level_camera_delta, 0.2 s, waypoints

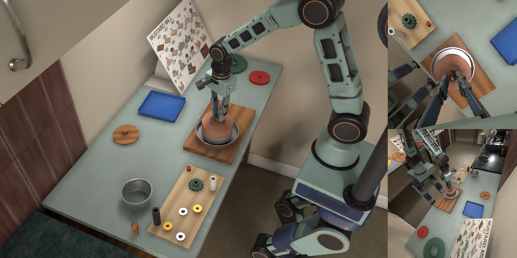R 94 928 986, 0 100 0, -68 0 73, 23. Base. Camera 1070, 0 72 70, 100 0 0

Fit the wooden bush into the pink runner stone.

R501513500501500500477 B500501500
